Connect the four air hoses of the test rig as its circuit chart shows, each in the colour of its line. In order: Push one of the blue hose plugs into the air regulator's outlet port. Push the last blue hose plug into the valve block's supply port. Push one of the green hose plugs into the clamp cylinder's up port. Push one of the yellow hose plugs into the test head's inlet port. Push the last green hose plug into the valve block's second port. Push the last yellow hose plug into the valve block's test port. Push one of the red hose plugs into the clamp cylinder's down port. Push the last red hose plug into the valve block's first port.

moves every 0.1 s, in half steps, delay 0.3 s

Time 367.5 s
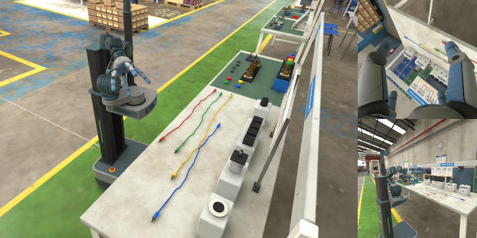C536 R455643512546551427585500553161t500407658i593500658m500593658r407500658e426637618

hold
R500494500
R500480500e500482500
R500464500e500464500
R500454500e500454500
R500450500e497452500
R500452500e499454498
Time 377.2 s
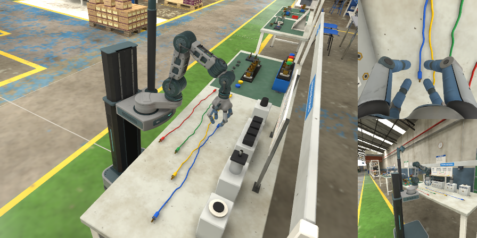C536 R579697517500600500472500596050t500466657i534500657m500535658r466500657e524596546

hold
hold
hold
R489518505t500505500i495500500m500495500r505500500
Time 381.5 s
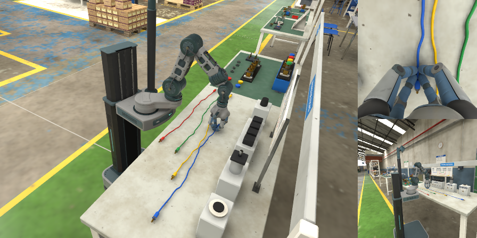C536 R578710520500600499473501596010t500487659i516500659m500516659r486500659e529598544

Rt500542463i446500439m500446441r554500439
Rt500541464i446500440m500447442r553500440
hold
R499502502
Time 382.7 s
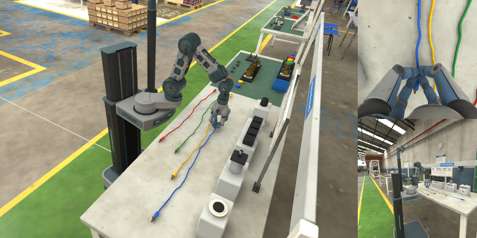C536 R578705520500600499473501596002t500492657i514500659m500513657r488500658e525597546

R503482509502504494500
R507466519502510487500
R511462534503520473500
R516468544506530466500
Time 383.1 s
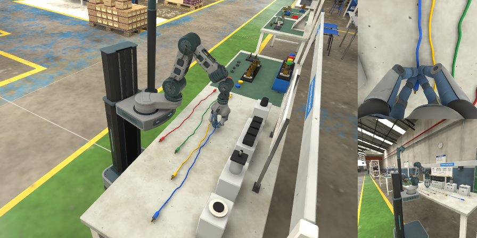C536 R578705521500600500473500596003t500491657i514500659m500513657r488500658e525597546

R520474549508536462500
R522480553511540464500
R524484554516544472500
R529486555520544480500t500524484i462500471m500464473r536500472
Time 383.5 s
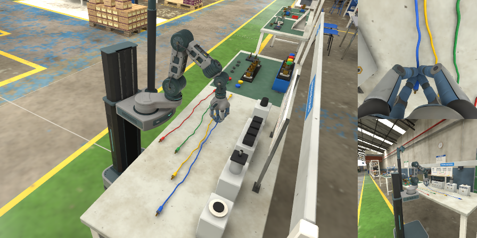C536 R581698527517598501487502599003t500491657i514500659m500513657r488500658e514595552

R531490554524544489500t500528480i457500465m500459467r541500465
R531492554528546497500t500531476i453500458m500455460r545500458
R532494553531546501500t500535472i450500451m500452453r549500451
R535496552529544503500t500537468i447500443m500449446r552500444
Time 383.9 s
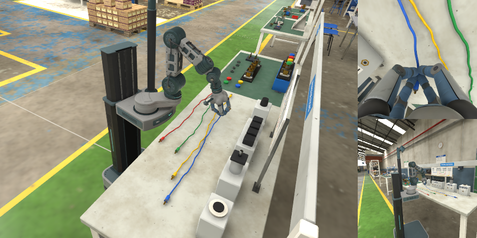C536 R588694540539592502521489597002t500491657i514500659m500513657r488500658e506595561

R537500549533542505500t500539466i446500440m500448443r553500440
R539502547535540509500
R541506539540536512500
R542508535543530514500
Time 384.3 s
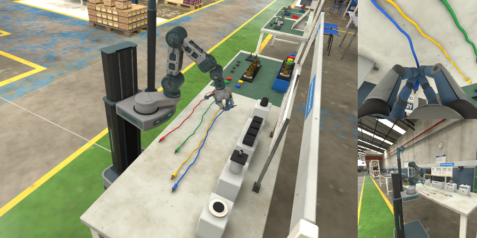C536 R595692552540591509552470580002t500492657i514500659m500513657r489500658e512595562

R543512526546526518500
R544514520544522520500
R549518509544518520500
R552518498542514516500
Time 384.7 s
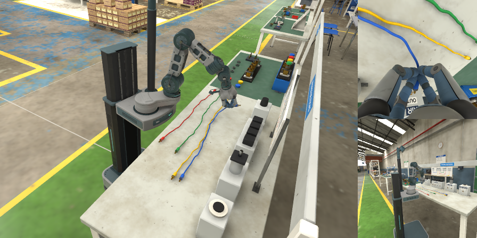C536 R604694561535590526573457553002t500492657i514500659m500512657r489500658e525597555

R548514486527508510500
R540510483511502502500
R523504491t500537468i447500444m500449447r551500444
R508502496t500533474i451500453m500453456r548500454
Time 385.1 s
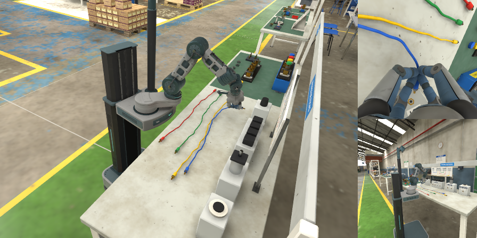C536 R614697563527584548584455530002t500492657i514500659m500512657r489500658e542605542

Rt500529479i456500462m500458465r543500463
Rt500524484i462500471m500464473r537500471
Rt500520487i468500477m500470479r531500477
R501498498
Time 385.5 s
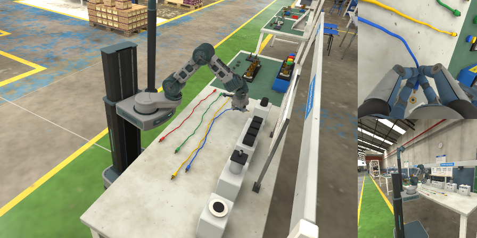C536 R618698561527583549584455529002t500492657i514500659m500512657r488500658e545607540

R506498494
R512498489498500499500
R514498486
R513498487498500499500
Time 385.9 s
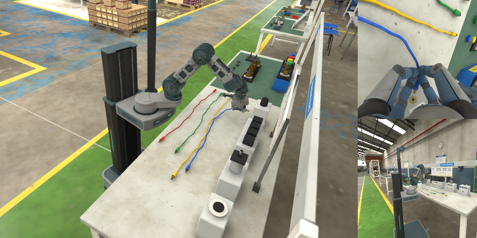C536 R618698561527583549584455529002t500492657i514500659m500513657r488500658e545607540

R511498491
R512498493
R511500495
R511500495
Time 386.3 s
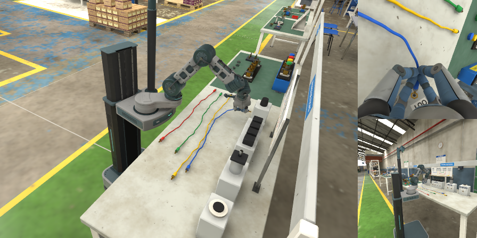C536 R621698558528583549584455530002t500492657i514500659m500513657r488500658e546608538

R509498494
R507498493
R506500494
Rt500524484i462500471m500464473r536500472
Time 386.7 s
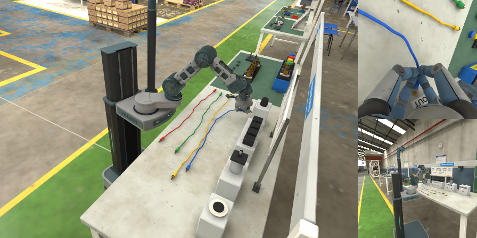C536 R623698557528583548584455530002t500492657i514500659m500513657r488500658e548609537

Rt500528480i457500465m500460467r541500465
Rt500531476i453500458m500456460r545500458
Rt500534472i450500451m500452453r549500451
R505500496499502497500t500538466i446500440m500448443r553500440
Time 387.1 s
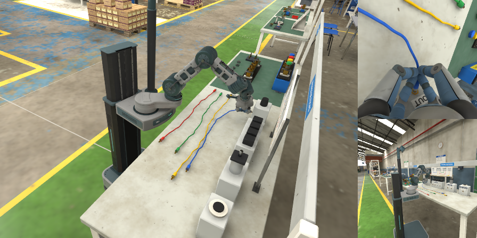C536 R624698557527583549584455530002t500492657i514500659m500513657r488500658e549609536

R508500496499512497500
R511500495501522496500
R514498493501528496500
R517498489498528496500e483492525
R517498489499518497500e493500517
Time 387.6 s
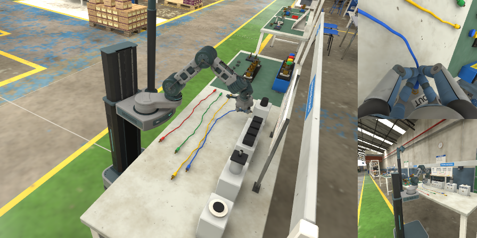C536 R624698557529583548584454528001t500492656i514500659m500512657r489500658e548609537

R520498484
R524500478
R527498474
R523498477
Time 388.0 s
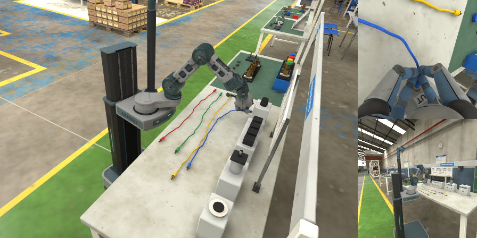C536 R626698557537582543587453514001t500493656i514500659m500512657r489500658e545607541

hold
hold
R509498489
R502498497
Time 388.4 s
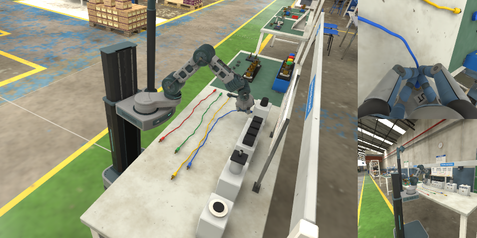C536 R627698556537582544587454514000t500493656i514500659m500512657r489500658e547608540

R495498504498504496500
R490498508
R491500506
hold
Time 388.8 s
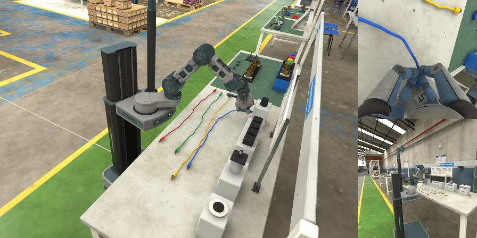C536 R627698556538582543587453514000t500493656i514500659m500512657r489500658e545608541

R495498504
R494498506
hold
R496498502
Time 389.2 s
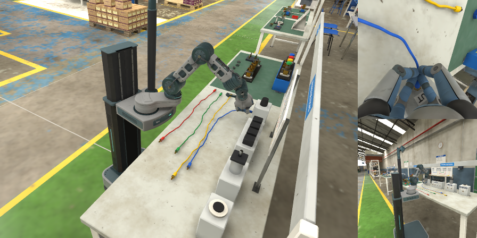C536 R626698556540582542587452513001t500493656i514500659m500512657r489500658e544606542

R498500499t500537467i446500441m500449444r552500441
R498500499t500526479i456500460m500459462r542500460
Rt500502494i484500486m500486488r514500487
R498498499t500483501i509500498m500511500r488500499
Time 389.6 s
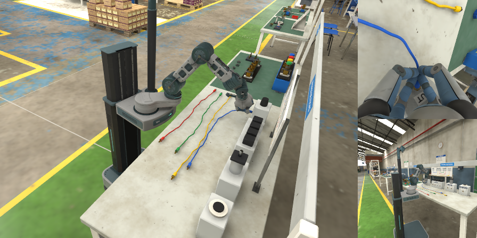C536 R626698556539582542587452513001t500493656i514500659m500512657r489500658e544607542

Rt500480502i513500499m500515501r484500500
Rt500478504i515500501m500516502r483500501
Rt500487502i508500501m500509501r490500501
Rt500498501i502500501m500502501r498500501
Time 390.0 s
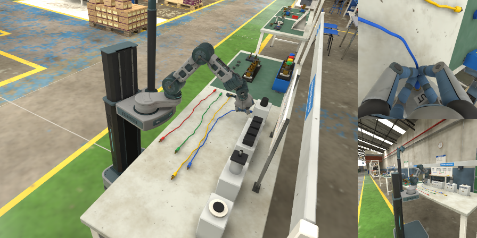C536 R626698556539582542587452513020t500481656i519500656m500519656r481500656e544607542

Rt500503500m500499500
Rt500504500r502500500
hold
Rt500501500
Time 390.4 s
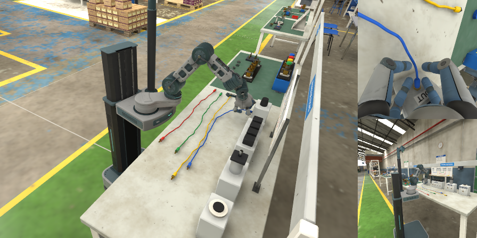C536 R626698556539582542587452513039t500470658i527500657m500528658r472500658e544607542

Rt500501500
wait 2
R475486505
R449472505499500502500
R426456492493506503500
R416450471486514503500t500494500i506500500m500506500r494500500
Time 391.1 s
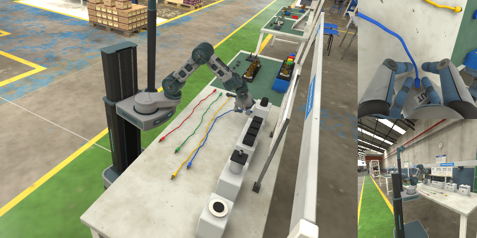C536 R626698556539582542587452513034t500474657i527500657m500527657r474500657e544607542

R408456454479524503500t500491500i508500500m500508500r492500500
R405468440474532502500t500493500
R410480429473538501500
R416488421475540498500
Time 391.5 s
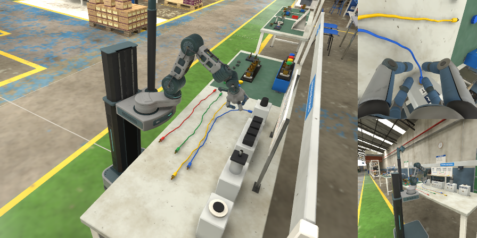C536 R610688553541585533588453510040t500471657i529500658m500529657r471500657e529599549

R420494414477542495500
R424496412482544495500e451504563
R426498408491544496500e485502552
R429500405500542500500e507498529
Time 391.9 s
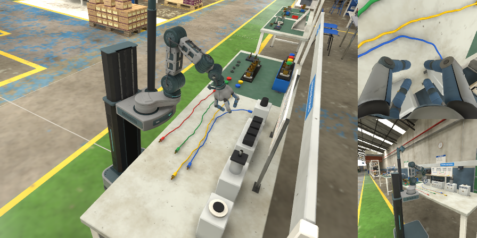C536 R592685537548587505587452494050t500466657i535500658m500535657r466500657e507595563

R431504402504542501500e516496505
R434506401504542501500
R435508402506542499500
R436508400507542500500
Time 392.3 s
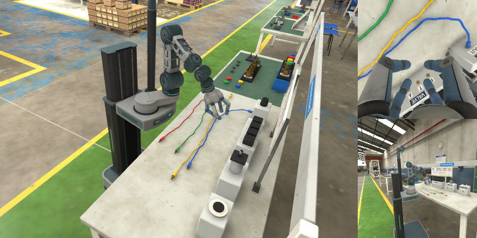C536 R574684514549586485579449466050t500466657i535500658m500535657r466500657e503595573

R438510402509540504500
R438512402513540509500
R442514399520538518500
R443516398525536524500
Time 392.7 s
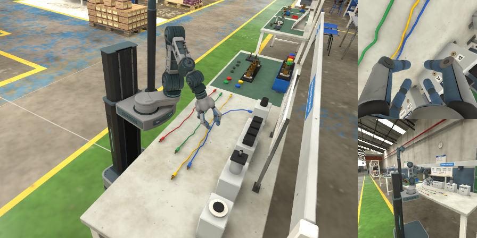C536 R562686496544587476567451444050t500466657i535500658m500535657r466500657e506595568

R446520397529534529500
R448524401530532531500
R451530403528528530500e533532371
R456536411525524528500
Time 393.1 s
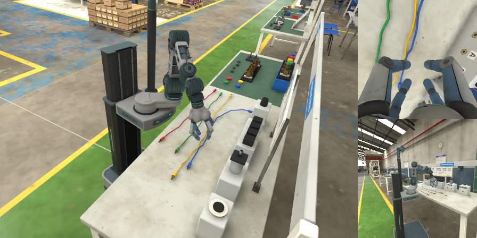C536 R549689474525595482554470421050t500466657i535500658m500535657r466500657e512595550

R466540435516516520500
R479538460505506511500
R491524485
hold
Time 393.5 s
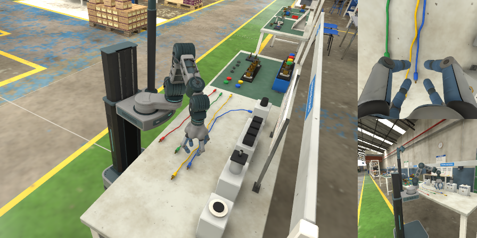C536 R538697454501600500539500408050t500466657i535500658m500535657r466500657e519602517

R500500500
hold
R499502497t500505500i495500500m500495500r505500500
R496510488
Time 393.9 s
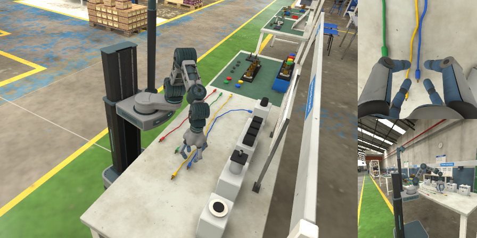C536 R537701452499600500539500408050t500466657i535500658m500535657r466500657e520604514

R493520478501502498500t500505500i495500500m500495500r505500500
R494532477t500501500i499500500m500499500r501500500
R497538483t500510496i485500494m500485494r515500494
R498534492498500499500t500502500i497500500m500497500r502500500
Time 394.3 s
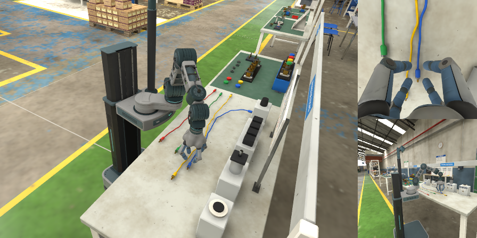C536 R536702450499600500539500408042t500470657i531500658m500531657r469500657e520604513

R500524500t500509496i486500494m500486494r514500494
R504512512t500496502i504500502m500504502r496500502
R509502523i505500502m500505502r495500502
R510500528t500495503m500508504r492500504
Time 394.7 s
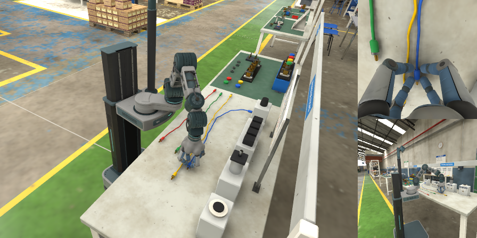C536 R535709447500600500538500408029t500476656i523500655m500523655r477500655e520607508

R510500525i503500502m500504502r496500502
R506504516t500506498i492500497m500492497r508500497
R504508505t500501500i499500500m500499500r501500500
R500508500t500507497i490500496m500489496r511500496
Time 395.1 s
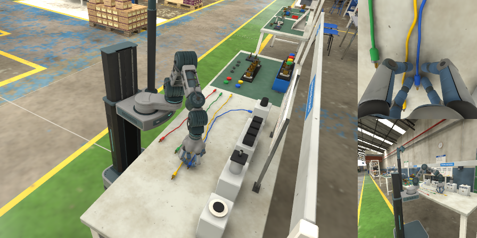C536 R537710452501600500538499408035t500473657i526500657m500527657r473500657e521606510

Rt500498502i503500502m500502502r497500502
Rt500502502i499500502r502500502
Rt500501502m500504502r501500502
Rt500503501i497500501r503500501
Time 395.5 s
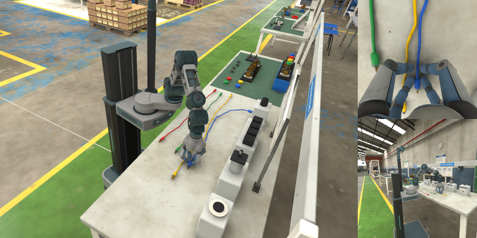C536 R537711453500600500538500408025t500478656i520500655m500521656r479500656e521606512

Rt500505500i495500500r505500500
Rt500505500i495500500r505500500
Rt500505500i495500500r505500500
Rt500505500i495500500r505500500
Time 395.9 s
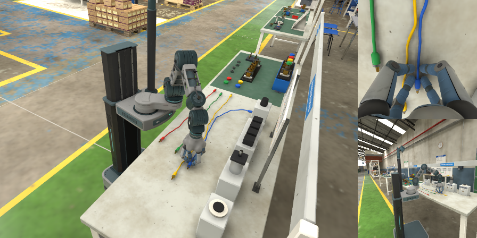C536 R537710453500600500538500408024t500481657i519500657m500524658r481500657e521606512

Rt500505500i495500500r505500500
Rt500505500i494500500r505500500
Rt500506500i494500500r506500500
Rt500501499i493500499r507500499
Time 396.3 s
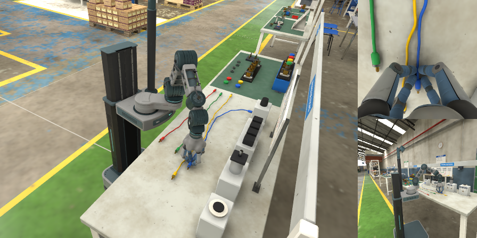C536 R537710453501600500538500408020t500486658i515500658m500525658r486500658e521606512

Ri491500499r508500499
Rt500503498i495500498m500499500r505500498
Rt500520489i472500482m500475487r527500482
Rt500534477i453500459m500455468r546500459
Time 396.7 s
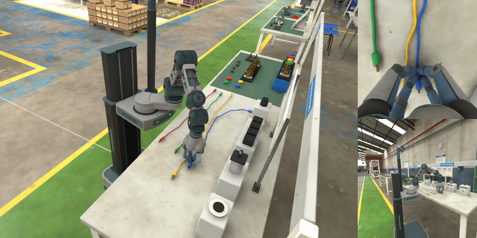C536 R538710453501600500538500408020t500486659i514500660m500525658r488500659e521606512

Rt500543464i445500438m500449451r554500438
Rt500542464m500460460
Rm500462461
Rt500540465
